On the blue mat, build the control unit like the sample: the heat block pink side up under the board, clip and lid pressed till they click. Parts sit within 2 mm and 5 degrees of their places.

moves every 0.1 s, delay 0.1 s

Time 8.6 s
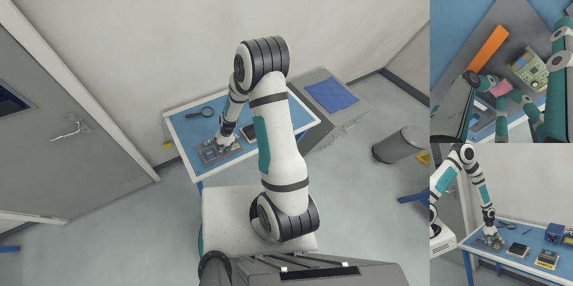C561 R513721361494600500528502404023t500481646i602467638m511517646r489516646l398467638e527563327

Rt500504498m499497499r501497499l503501502
Rt500501500i502499499m500499500r500499500l498499499
Rt500499500m500501500r500501500l496499498
Rm501501500
Rt500499500r499501500
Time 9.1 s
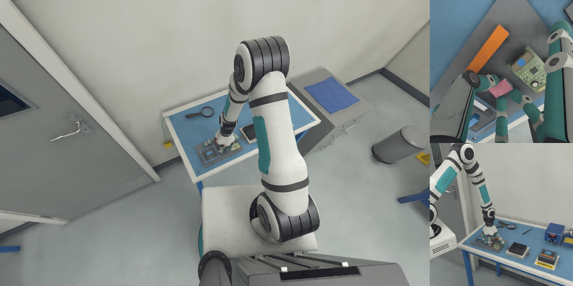C561 R513721361494600500528502404025t500479647i601467639m512518646r489517646l397467638e527563327

Rt500499500m501501500
Rm501501500
hold
R501499499500500499500
R501500499m500499500
R501501499500500499500
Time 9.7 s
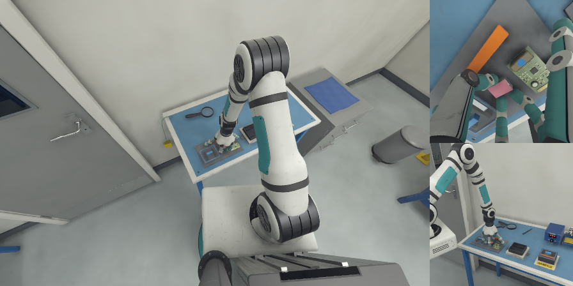C561 R513721361495600500528501404027t500478647i602466638m513519646r488517647l397467638e527563327

Ri501500499r499501500l499500499
hold
hold
Rt500502500i510497491r501498500l489496490
Rt500505500m498497501r502496500
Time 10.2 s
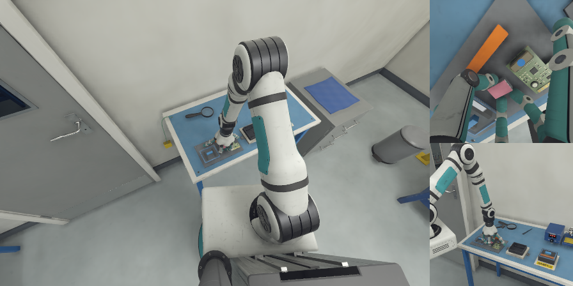C561 R513721361496600500528501404028t500478647i603466637m513518646r487518647l400468640e526563327

Rt500505500
Rt500500499m499498501r500499500
Rt500504497i501500500m499498498r502497498l495498495
R500500500t500507496i498501503m498497497r503495497l499500499
Ri494502505l502501501
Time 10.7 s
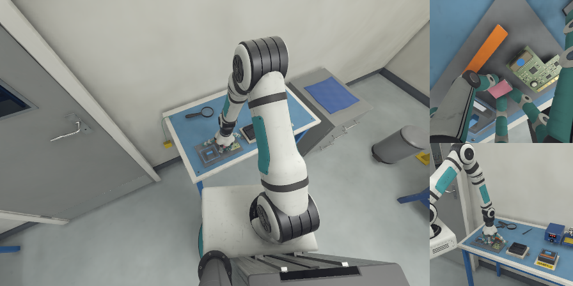C561 R513721361496600500528501404024t500480647i613463629m512517647r489517647l392465634e526563327

Ri494502505m498496498l503501503
Ri494502505l502501502
R502494499500498500500i494502505l501500501
R502486499500495500500i494502505
R505481502500493500500i494502504
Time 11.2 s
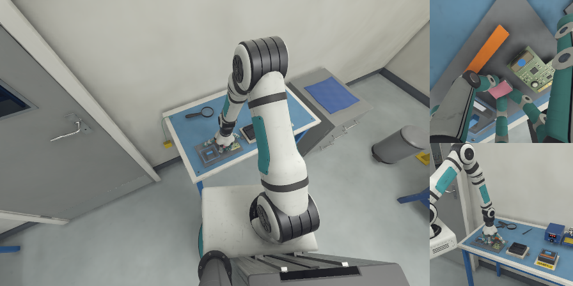C561 R514720361496600500530501405024t500481646i604466636m511517646r489517647l397466637e527561325

R511481505500492500500i495502503
R515484507500489500500
R517487508500486501500i495501503l501500501
R517491508500484501500i495501503m499496498
R516493508500483500500
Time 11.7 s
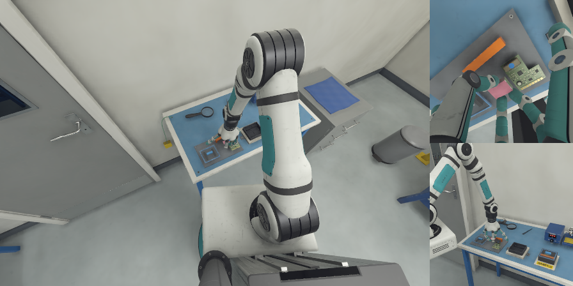C561 R520711365495600499549502413024t500481646i597469641m511517646r489517647l397466638e533557323

R516494508501482500500
R516494508501482501500
R516495508500482501500
R516496508500481500500r501494498
R516497507501481500500
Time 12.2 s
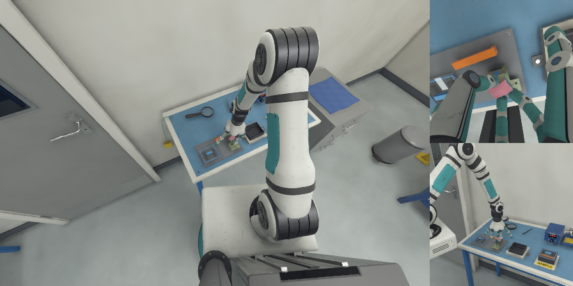C561 R528709370495600498576503435024t500481646i594469643m512517646r489517647l399467639e538556323

R516496508501482501500
R516497508500482501500
R516498508500482500500
R516498508501482500500
R516497508501482501500
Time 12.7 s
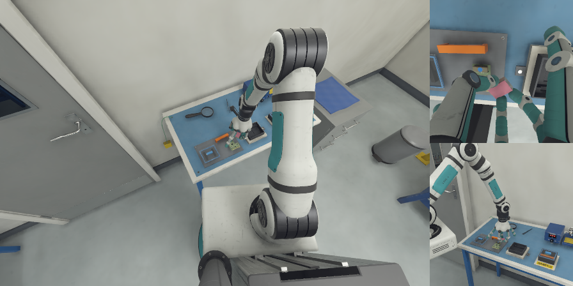C561 R537708375495600497594504466024t500480647i594469643m511517646r489516647l399467639e543557325

R516498507501482501500
R516498508501482501500
R516499508500482501500
R516499508500482501500
R516500508501482501500
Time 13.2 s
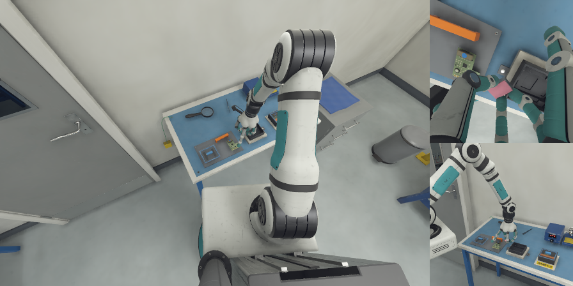C561 R545707379494600496600506501024t500480647i594469643m511517646r489516647l399467639e548559327

R516499508501482501500
R517500508501482501500
R518501509501482501500
R517502508501483501500
R516502508501486501500
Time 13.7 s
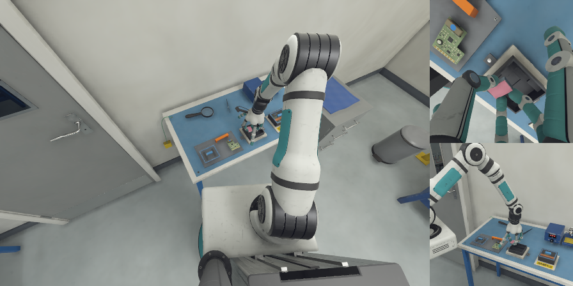C561 R554708385493600495593508535024t500480647i594469643m511517646r489516647l399467639e553563329

R513506506500491500500
R508510503500496500500
R503508501
hold
hold
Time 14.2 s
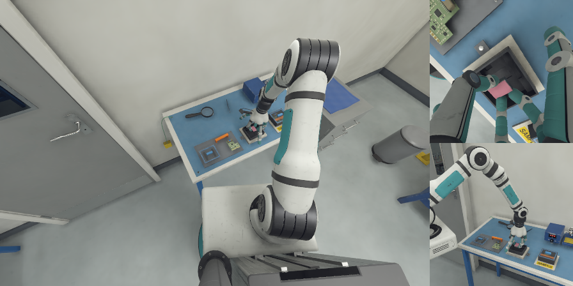C561 R558712387493600495589508546024t500480647i594469643m511517646r489516647l399467639e555566331

hold
hold
R500506499500499500500
R499513499
R499516498
R500513499t500506498m500496499r502494497
